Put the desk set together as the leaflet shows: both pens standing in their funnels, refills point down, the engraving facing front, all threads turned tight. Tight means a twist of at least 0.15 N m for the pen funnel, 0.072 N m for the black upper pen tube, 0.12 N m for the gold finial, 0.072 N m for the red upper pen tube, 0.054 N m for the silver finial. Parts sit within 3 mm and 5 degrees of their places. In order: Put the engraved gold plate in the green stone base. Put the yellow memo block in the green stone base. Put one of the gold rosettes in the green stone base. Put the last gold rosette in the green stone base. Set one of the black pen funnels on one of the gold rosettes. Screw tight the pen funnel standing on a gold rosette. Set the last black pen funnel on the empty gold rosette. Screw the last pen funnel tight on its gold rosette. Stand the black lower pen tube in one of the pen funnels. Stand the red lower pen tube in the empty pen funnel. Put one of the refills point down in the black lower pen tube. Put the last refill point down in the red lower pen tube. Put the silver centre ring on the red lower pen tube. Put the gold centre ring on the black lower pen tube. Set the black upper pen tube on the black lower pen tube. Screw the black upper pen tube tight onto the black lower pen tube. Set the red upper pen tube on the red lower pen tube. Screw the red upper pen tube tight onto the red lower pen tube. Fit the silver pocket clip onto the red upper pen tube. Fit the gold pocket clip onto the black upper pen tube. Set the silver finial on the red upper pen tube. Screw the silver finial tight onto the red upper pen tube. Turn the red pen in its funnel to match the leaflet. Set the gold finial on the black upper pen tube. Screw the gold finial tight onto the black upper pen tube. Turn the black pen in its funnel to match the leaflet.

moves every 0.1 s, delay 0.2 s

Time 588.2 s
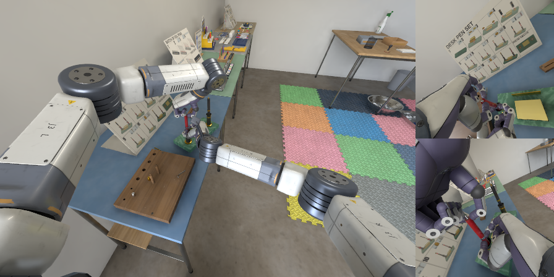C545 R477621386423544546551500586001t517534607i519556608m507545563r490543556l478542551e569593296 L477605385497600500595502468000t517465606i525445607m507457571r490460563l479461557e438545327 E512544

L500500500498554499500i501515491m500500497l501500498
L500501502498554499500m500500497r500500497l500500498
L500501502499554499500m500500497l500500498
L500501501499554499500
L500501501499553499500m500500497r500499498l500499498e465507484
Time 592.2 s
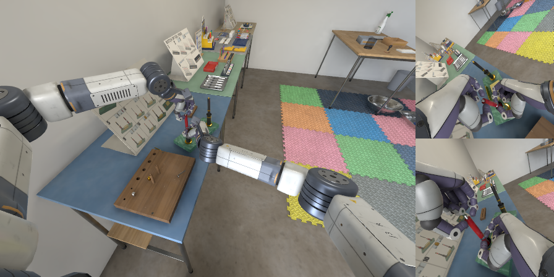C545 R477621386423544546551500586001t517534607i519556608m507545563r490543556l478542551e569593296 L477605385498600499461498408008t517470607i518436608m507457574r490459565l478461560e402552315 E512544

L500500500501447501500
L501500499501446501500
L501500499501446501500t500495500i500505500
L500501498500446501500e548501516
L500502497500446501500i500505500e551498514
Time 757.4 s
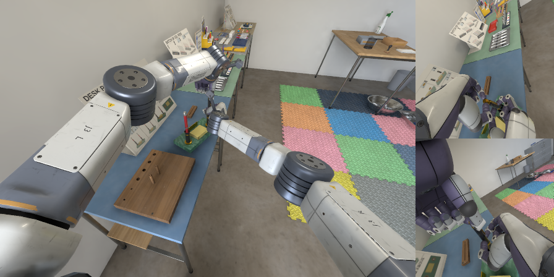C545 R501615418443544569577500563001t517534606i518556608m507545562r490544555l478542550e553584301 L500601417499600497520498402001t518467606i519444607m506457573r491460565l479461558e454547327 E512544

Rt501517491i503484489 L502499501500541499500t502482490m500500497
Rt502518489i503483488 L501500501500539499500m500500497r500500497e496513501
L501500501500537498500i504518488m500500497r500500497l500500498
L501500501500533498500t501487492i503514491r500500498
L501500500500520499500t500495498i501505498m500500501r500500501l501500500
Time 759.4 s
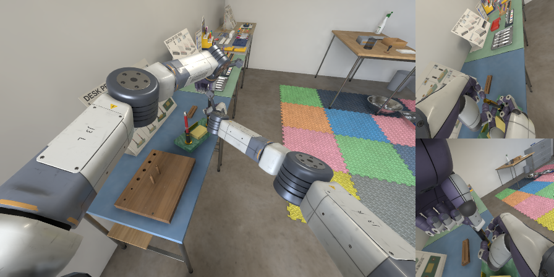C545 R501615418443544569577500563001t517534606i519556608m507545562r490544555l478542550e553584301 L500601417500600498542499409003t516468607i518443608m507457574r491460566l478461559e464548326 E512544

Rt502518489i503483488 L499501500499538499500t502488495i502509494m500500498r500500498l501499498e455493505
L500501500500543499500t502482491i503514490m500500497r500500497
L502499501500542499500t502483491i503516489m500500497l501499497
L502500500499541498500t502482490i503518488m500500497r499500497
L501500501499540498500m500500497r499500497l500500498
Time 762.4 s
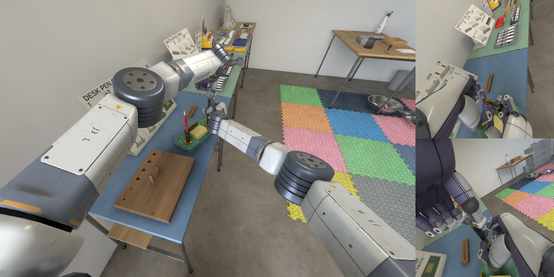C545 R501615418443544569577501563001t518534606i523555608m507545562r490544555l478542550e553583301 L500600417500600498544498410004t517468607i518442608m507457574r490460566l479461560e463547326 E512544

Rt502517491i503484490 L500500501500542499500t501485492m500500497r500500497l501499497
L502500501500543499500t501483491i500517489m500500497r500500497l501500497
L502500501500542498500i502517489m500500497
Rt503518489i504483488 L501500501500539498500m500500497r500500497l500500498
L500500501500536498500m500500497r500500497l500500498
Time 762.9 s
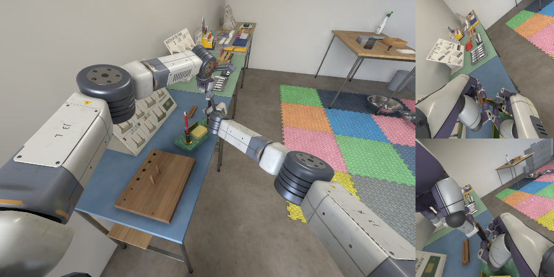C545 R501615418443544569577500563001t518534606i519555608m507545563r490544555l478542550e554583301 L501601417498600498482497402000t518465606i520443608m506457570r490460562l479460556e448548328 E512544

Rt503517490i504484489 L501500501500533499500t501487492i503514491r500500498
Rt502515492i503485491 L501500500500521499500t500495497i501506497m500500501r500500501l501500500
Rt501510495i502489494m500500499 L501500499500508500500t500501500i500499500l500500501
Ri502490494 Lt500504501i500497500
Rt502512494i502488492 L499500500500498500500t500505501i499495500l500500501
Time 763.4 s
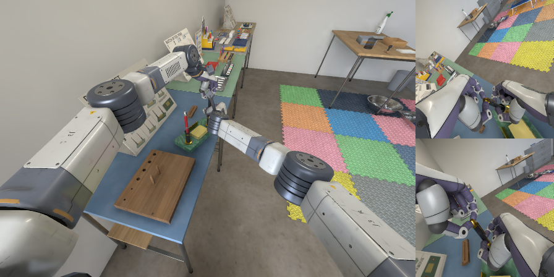C545 R501615418443544569577500563001t518534606i519555608m507545563r489544555l478542550e553583301 L501601417500600498429498429000t518465606i518443608m507457567r491460560l479461554e452555328 E512544

Rt502514493i501486491 L499500500500486500500e484493501
Rm500500501e500500500 L499500500500473501500t500501500
Rt502515492i503485490 L499501499500465501500i500498500m500500503r500500502l500500502e485485499
Rt502517491i504484489 L500499500501461501500m500500505r500499503l500500503
Rt502517490i504483488 L499502499500458501500t500495500i501505500m500500506r500500505l500500504
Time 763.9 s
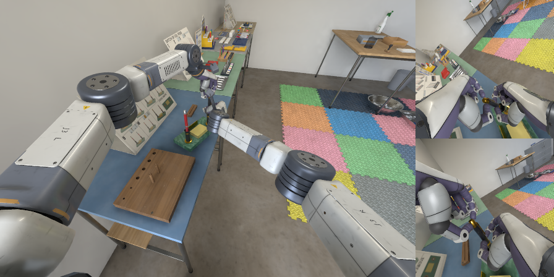C545 R501615418443544569577500563001t518534606i519556608m507545562r489544555l478542550e553583301 L501600417499600497450497413008t518470607i518438608m506457568r491460561l479461555e445549328 E512544

L501499500500458501500l500500503
L501500500500457501500
L500499500501457501500t499502500i500506500e548500495
Rt502515492i503485490 L500499499500467501500t500499498i500503498
Rt501511495i502489493m500500499 L501499499500484501500t501492494i501509494m500500498r499499498l500500498
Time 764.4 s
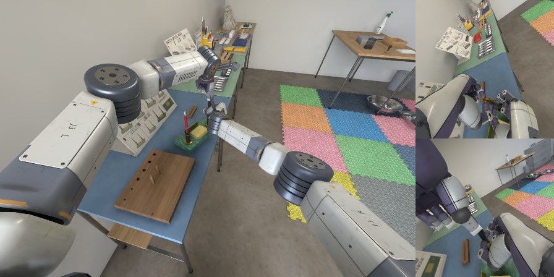C545 R501615418443544569577500563001t518534606i519556608m507545563r489544555l478542550e553583301 L501601417500600497525498403002t517466607i519442608m507457574r491460566l479461559e460547327 E512544

Rt501508497i502491495 L501501500500505500500t502483491i503513490m500500497r500500497l501500497
Rt501509496i500490494 L500500501500526500500i503513491m500500497
Rt501512494i498488492 L501500501499539499500t503485492i503514491m500500497r500500497l501499497
Rm500500501 L501500501499542499500t503487493i503513492m500500497r500500497e462500503
L501500501500542499500t503485491i503514490m500500497l500500498
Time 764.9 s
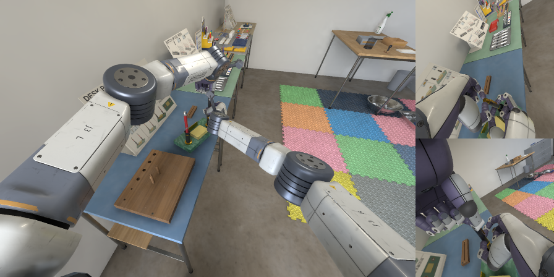C545 R501615418443544569577500563002t518534607i518556608m507545562r490544555l478542550e553583301 L501601417499600498521498402000t517465606i519444607m507457571r491460563l479461557e454546327 E512544

Rt502513493i502487492 L502500500500541498500t503484491i504515490m500500497r500500497l500500498
Rt502516491i502485490 L501500501499540498500t503482490i504517489m500500497l500500498
Rt502518490i502484489 L500500501500537499500m500500497r500499497l500499498
Ri503483489 L501500501500533499500t502485492i503514491
L501500500500521499500t501494497i501506497m500500501r500500501l501500500
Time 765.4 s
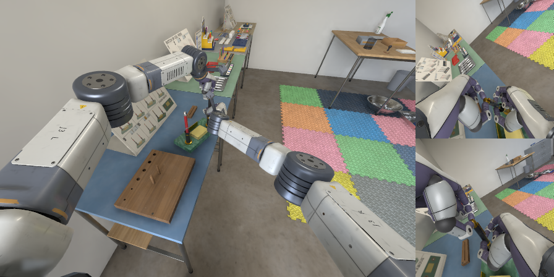C545 R501615418443544569577500563001t518534606i519555608m507545563r489544555l478542550e554583301 L501601417499600497448497414000t517465606i519444608m507457566r490460559l479460553e447553328 E512544

Rt503518490 Lt500501500i500499500l500501501
Lt500504500i499497499
L499500500500498500500t500506500i499495499
L499500500500486501500t500505501
L499500500500472501500t500501500e477488500
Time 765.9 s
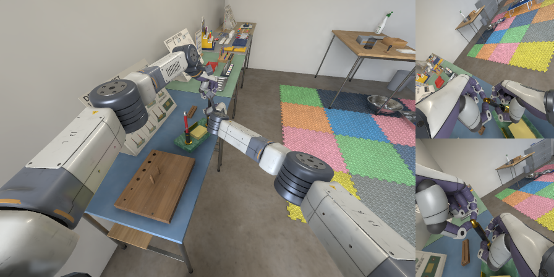C545 R501615418443544569577500563001t518534606i519555608m507545563r489544555l478542550e553583301 L501601417500600498429498429003t517467606i518441608m507457567r491460559l478460553e452554328 E512544

L499500499501465501500i500498500m500500503r500500502l500500502
L499500499500462501500m500500505r500500503l500500503
L500500500500460501500t501495500i501504501m499500507r499500506l501501506
L501500500501459501500e525487498
L500500499501458501500i500505500
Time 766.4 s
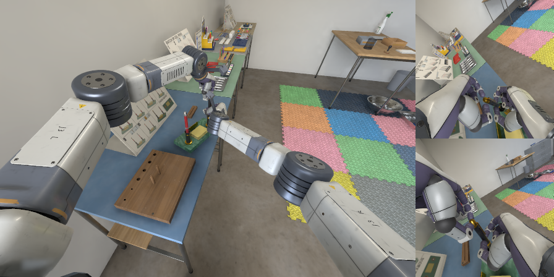C545 R501616418443544569577500563001t518534606i519555608m507545563r489544555l478542550e553583301 L501601417499600497477497403007t517469606i518437607m507457570r491460562l478461556e448548328 E512544

L500499499500457501500t501500500i500505500r500500501
L500499500500466501500t500502500i500505500
L501500499500483501500i500505500
L501501500500503500500t501494496i501505496m500500499r500500499l500499499
L500501500499524499500t502486493i503510492m500500497r500500497l500500498
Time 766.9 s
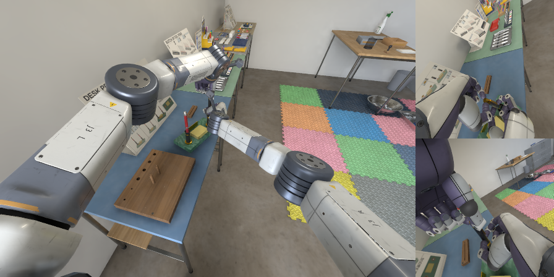C545 R501615418443544569577500563001t518534606i519555608m507545563r489544555l478542550e553583301 L500601417499600498544499410003t517468607i518444609m506457574r490460566l479461560e465547326 E512544

L500500500499537499500i502509493l501500497e456492505
L501500501499542499500t501491496i500508495m500500497r500500497l501500497
L502500501500543499500m501500497r500500497
L501500501500541498500t502490495i501510494m501500497l501500497
L500500501500539498500t502487494i503513492m500500497r500500497l500500498
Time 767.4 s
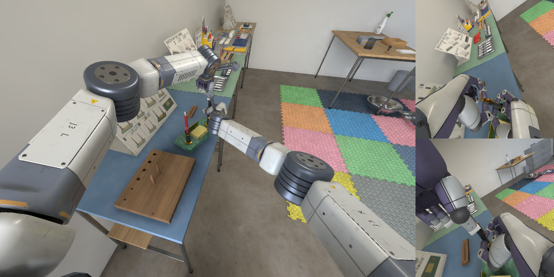C545 R501615418443544569577500563001t518534606i519555608m507545563r489544555l478542550e553583301 L501601417499600497491497400001t517466606i519444608m506457571r490460563l479461556e448547328 E512544

L500500501500537499500t502486493i503515490m500500497l500500498
L501500500500534499500t502485492i503516489m500500497r500499497l500499498
L501501500500523499500t502483490i504518487m500500497l500499498
Lm500500497r500499498
Lt502484491i504517488m500499498r500499498l500499499
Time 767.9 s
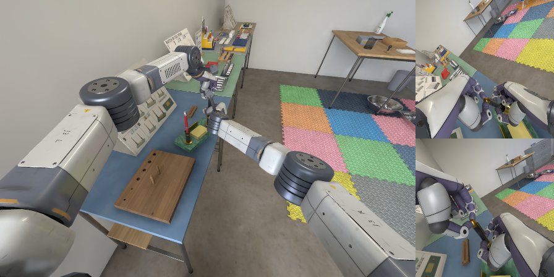C545 R501615418443544569577500563001t518534606i519555608m507545563r489544555l478542550e553583301 L501601417500600498431498427000t518465606i518444608m507457566r490460559l479460553e451554328 E512544

Lt501489494i503514491m500499498l500499499
Lt501493497i502509495
Lt500497499i501504498
L501501500t500501500i500499500m500501501r500500501l500501501
L501501500500499500500t500503500i499497500
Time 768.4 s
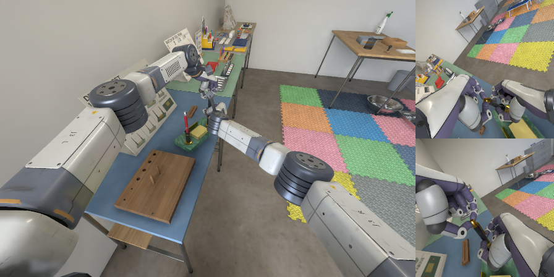C545 R501615418443544569577500563001t518534606i519555608m507545563r489544555l478542550e553583301 L501601417500600498429498430000t518465606i519443609m507456563r490459557l478459551e452554328 E512544

L500501500500498500500t500505500i499495500
L499501500500487501500t500506501i499493499m500500504r500501502l501501502e486493501
L499500500500474501500t499504500m500500506r500502503l501502503
L499499499500466501500t499500500i500498499m500500506r500501506l501501505
L500499500500462500500m500500506
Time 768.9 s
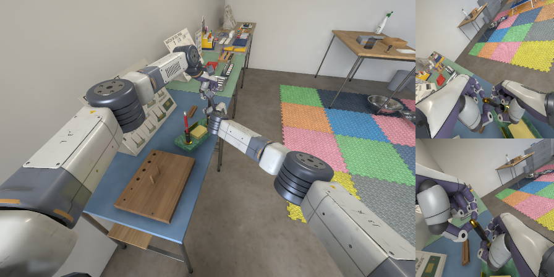C545 R501615418443544569577500563001t518534606i519555608m507545563r489544555l478542550e554583301 L501601417499600498439497421009t518471606i518437608m507457565r490459558l479461553e447551328 E512544

L500500500500460500500t500495500i500505500m500500505r500499505l500499504
L500500499500458501500t500495500i500505500
L500500499500458501500
L500500499501458501500i500505500l500500501e545499496
Re499498500 L501500499500464502500t500503500i500505500
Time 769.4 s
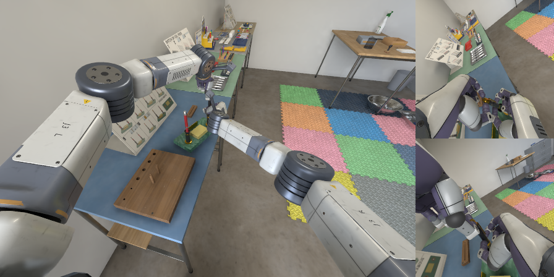C545 R501615418443544569577500563001t518534606i519555608m507545563r489544555l478542550e554583301 L501601417500600497507497400004t517467606i518440608m507457574r490459565l479461559e454545327 E512544

L502498500500480501500i501505500
L501500500500501500500i501505500
L499501500500523500500t501494498i501505497l500500499
L499500501499537499500t502486494i502510493m500500497r500500497l500500497
L501500501499541499500t502480490i503515489l501500497
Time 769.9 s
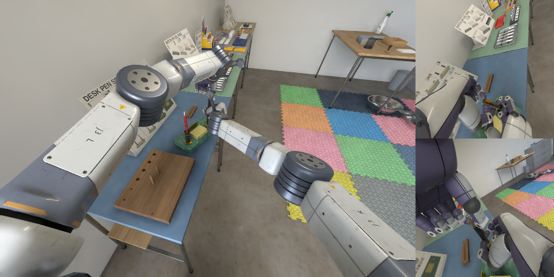C545 R501615418443544569577500563001t518534606i519555608m507545563r489544555l478542550e553583301 L500601417499600498537499407004t517470606i519445608m507457574r490459566l479461560e460545326 E512544

L502500500500542498500i504515488m500500497
L502500500500542498500t502481490i504517488m500500497r499500497l501499498
L501500500499541498500m500500497l501499498
L501500501499538499500m500500497r500500497l500500498
L501500501500535499500t501484490i504517488l500500498
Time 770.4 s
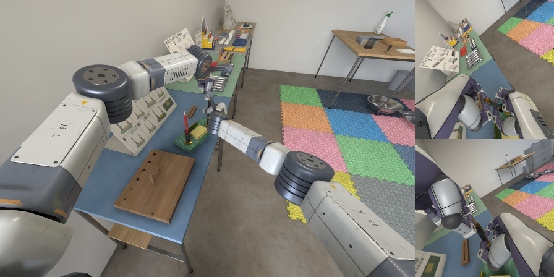C545 R501615418443544569577500563001t518534606i519555608m507545563r489544555l478542550e554583301 L501601417499600498464498407000t518466607i519444608m507457570r490459562l479460556e446550328 E512544

L502501500500524499500t500492496i501508495r500500499l500500499
L501501499500510499500t500501500i500500499m500500502r500500501l500500501
Lt500503500i500498500m500500502
L499501500500499500500t500506501i499496499
L500500500500488500500t500507500i499492499m500500502r500500502l500500502
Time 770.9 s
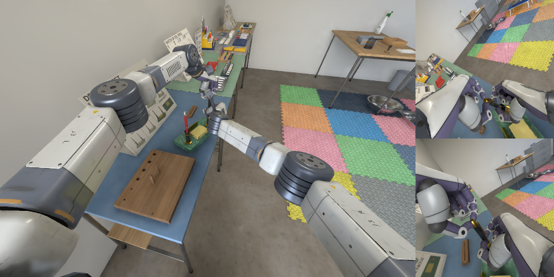C545 R501615418443544569577500563001t518534606i519555608m507545563r489544555l478542550e553583301 L501601418499600498429498430000t518466607i518444609m507457568r490460560l479460554e452554328 E512544

L500500500500475501500t499503500i499492499m500500502e479487500
L499500500500466501500t499499500i499495500r500500502l501501502
L499500499500462500500t500497500i500499500m499500503r500500502l501501502
L500500499500460500500t500494499i501505500m499500503r500500503l500500503
L499500500500459501500
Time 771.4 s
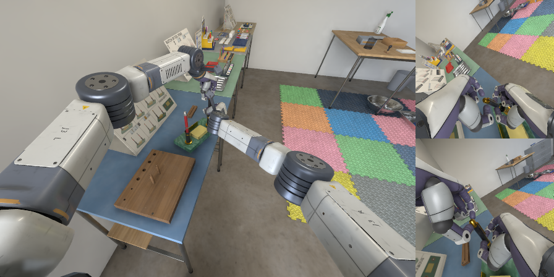C545 R501615418443544569577500563001t518534606i519555608m507545563r490544555l478542550e553583301 L501601417499600497461497408011t517471607i517435608m507457571r490460563l479461557e446548328 E512544

L500499500500458501500i501505500
L500500499500458501500t500501500i500505500
L501500499501463501500t500503500i500505500
L501500499500479501500t500503500i500505500
L501500500499498501500i500505500
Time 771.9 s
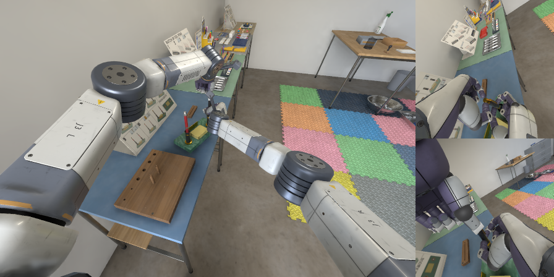C545 R501615418443544569577500563001t518534606i519555608m507545563r490544555l478542550e553583301 L500601417500600498528498404004t517467607i518440608m506457574r490460566l478461560e458546327 E512544

L500500501499520500500t500499500i500501499e476491503
L500500500500536499500t501491496i501507495m500500499r500500499l501500498
L499500500500542499500t502484493i503513491m500500497r500500497
L501500500500542499500t502482491i503516489l501500497
L502500501499541498500i504516489m500500497r500500497
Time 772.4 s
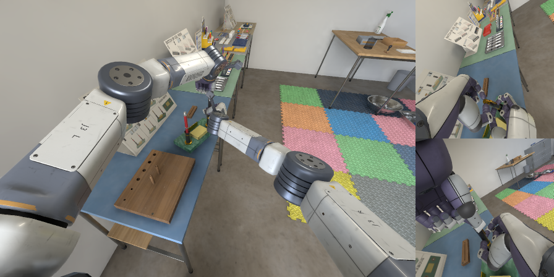C545 R501616418443544569577500563001t518534606i519555608m507545563r489544555l478542550e553583301 L501602417499600498511498401002t518467606i519444607m506457573r490460565l479461559e452546327 E512544

L502500501499541498500t502483490i504518488m500500497r500500497l501500497
L501500501500538498500m500500497
L500500501500535498500t501484491l500500498
L501501500500525499500t500492496i502509495l500499500
Ri504483487 Lt499500500i500500499m500500502r500500501l500500501
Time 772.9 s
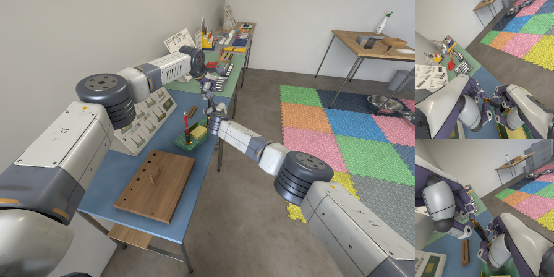C545 R501616418443544569577500563001t518534606i519555608m507545563r490544555l478542550e553583301 L501601418499600498441498419000t519466606i519444608m506457568r491460561l480461555e450554328 E512544

Lt500503500i500497500
Lt500505500i499495499
L499500500500491500500t500506501i499493499m500500502r500500502l500500502
L499500500500477501500t500502500i499493499m500500502e478489500
L499499500500468501500i499497500m500500502r500500502
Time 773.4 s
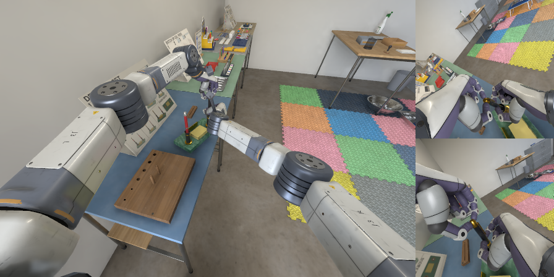C545 R501616418443544569577500563001t518534606i519555608m507545563r489544555l478542550e553583301 L501602418499600498429498429005t518469606i518441608m506457570r491460562l479461556e452555328 E512544

L499500499500463500500t500498499m500500502r499500502l500500502
L500500499501461500500t499495500i500505501m500499503r499500503l500500502
L499500500501459501500i501505500e520485499
L500499500500458501500t500496500i501505500
L501499499500458501500t500498500i501506500
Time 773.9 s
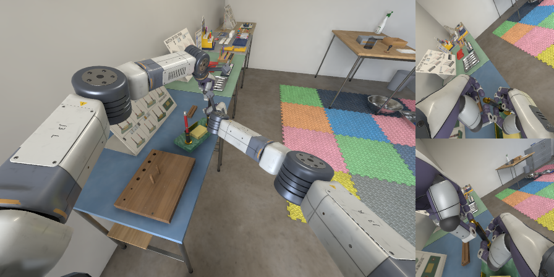C545 R501615418443544569577500563001t518534606i519555608m507545563r489544555l478542550e553583301 L501601417500600498479498402008t518470606i518436608m506457573r490460565l479461559e447547328 E512544

L501499499500461501500t500503500i500505500
L502500499500475501500i501505500
L502501499500494501500t501502499i500506499
L500501500499516500500t501495498i501504498m500500499r500500499
L500500501499533499500t502488495i502508494m500500497r500500497l500500498e460489505
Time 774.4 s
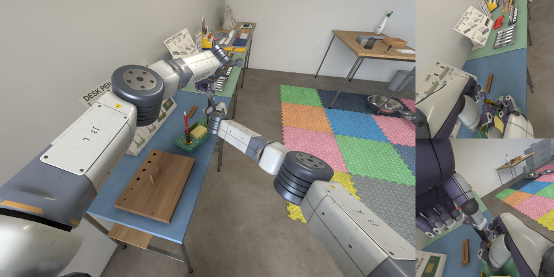C545 R501615418443544569577500563001t518534606i519555608m507545563r489544555l478542550e553583301 L500601417499600498545499410005t517470607i519444609m506456574r490460566l479460559e465547326 E512544

L500500501500542499500t502483492i503513490
L501500500500543499500t502482490i503516488m500500497r500500497l501500497
L501500500499542498500m500500497r500500497
L501500501499541498500t502482490i503518487m500500497l501499498
L500500501500538498500m500500497r500500497l501499498
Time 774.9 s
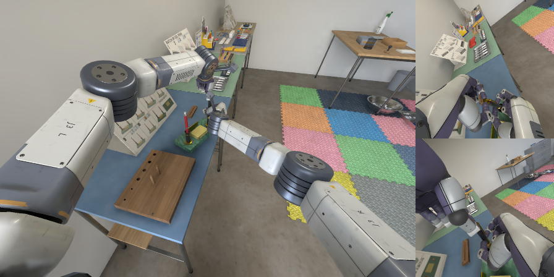C545 R501615418443544569577500563001t518534606i519555608m507545563r489544555l478542550e553583301 L501601417498600498482497402001t517466606i519445608m506456571r490460563l479460557e447547328 E512544

L500500501500536498500m500500497l500500498
L500500501500529499500m500500497r500499497l500500498
L501500500500515499500
Lm500500497r500499497l500499498
hold
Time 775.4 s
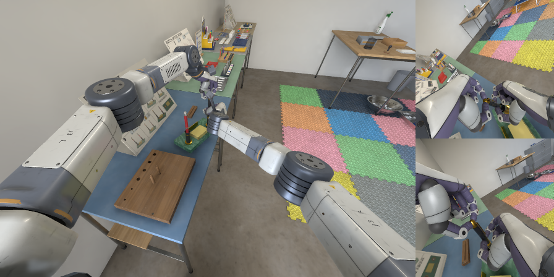C545 R501615418443544569577500563001t518534606i519555608m507545563r490544555l478542550e553583301 L501601418499600498431498428001t517466607i519445609m506456567r490460560l479460554e452554328 E512544

hold
L500500500t502490495i502511493
R501501499 L500500500500499500500t500499500i500501500m500500501r500500501l500500501
L500500500t500502500i500498500
L500500500500497500500t500504500i500496500
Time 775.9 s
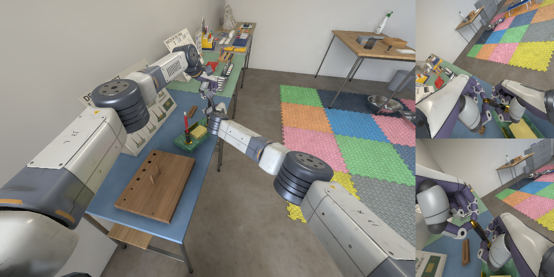C545 R501615418443544569577500563001t518534606i519555608m507545563r489544555l478542550e553583301 L501601417499600498428498430001t517466607i518444609m506456564r490459557l478459552e453554328 E512544

L500500500500485501500t500507500i500492499m500500503r500500502l500500501
L499500500500473501500t500506500i499492499m500501506l501501503e477487499
Rt502516492i504484489 L499500499501466500500t501500500i499495499m500500506r500499504l500501503
Rt502518491i504483488 L499500499500462501500t500497500i499499500m500500506r500500504l500500503
R500500500 L500500499500460501500t500495500i500505500m500500505r500501506l501501505
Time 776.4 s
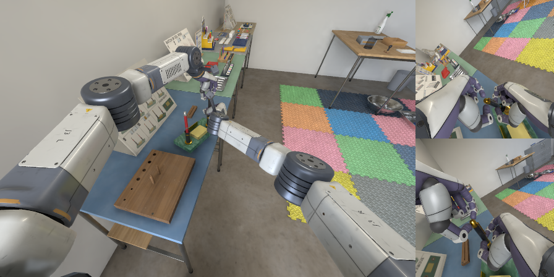C545 R501615418443544569577500563001t518534606i519555608m507545563r489544555l478542550e554583301 L501601418499600498450497413012t517473607i518436608m506457569r490459560l478460555e446550328 E512544

L501500499500459501500t500495500l501501504e526486498
Rt503518490 L501500499500458501500i501505500
L500499500501458501500t501502500i501505500
L501500499500465501500t501502499i501505500
L502500499500482501500i500505500
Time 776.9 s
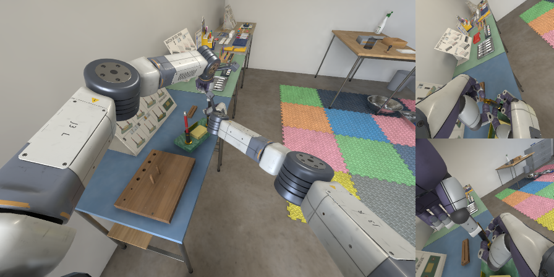C545 R501615418443544569577500563001t517534606i519555608m507545563r489544555l478542550e553583301 L500601417500600498523498403005t517469607i518440608m506457574r490460566l479461560e460545327 E512544

L501500499500503500500i500505499
L499500500499524500500t500499499i500501499
L499500501499537499500t500492497i501506496m500500498r500500499l500500499e458492505
L501500501499542498500t501485494i502511492m500500497r500500497l500500497
L502500501500543498500t502481491i504516489m500500497l501500497
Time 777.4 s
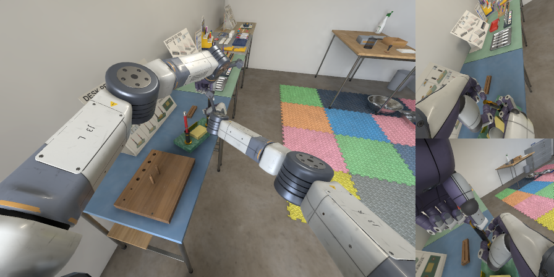C545 R501615418443544569577500563001t517534606i519555608m507545563r489544555l478542550e554583301 L500601417499600498523498403004t518470606i519445608m506457574r490460566l479461560e456545327 E512544

L501500501500542499500m500500497r500500497
L500500501500540499500t501482490i502518487m500500497r500500497l501499497
L501500501500538498500i504519487m500500497
L501500501499534498500t501485491i504516489r500500498l500500498
L501501500500523499500t500494497i501507496m500500501r500500501l500501501
